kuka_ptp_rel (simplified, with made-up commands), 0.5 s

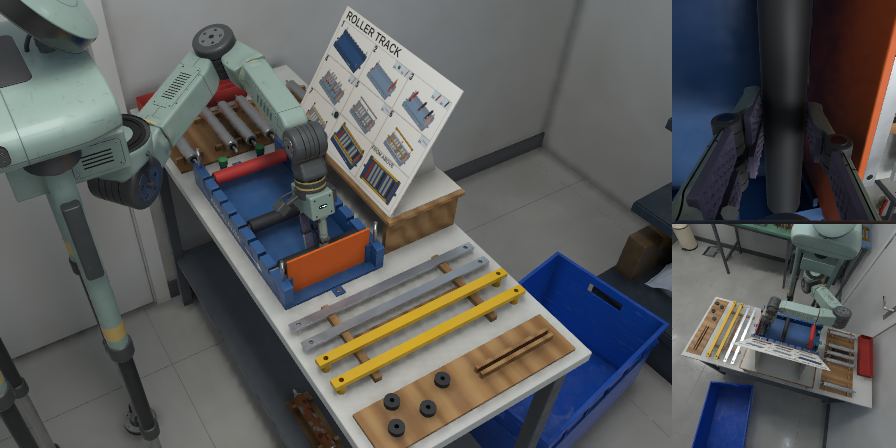R joints -38 107 83 130 74 73 87, 538 -230 63, 0 -21 -98, 0 -98 21, 31. Torso joints 619. Base. Camera 37 -1104 1076, 38 62 -68, 86 -52 1

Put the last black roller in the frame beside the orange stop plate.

PTP_REL {A1 0.10, A2 -0.13, A3 0.40, A4 0.09, A5 0.38, A6 -0.20, A7 -0.07}
GRIP(41.1)
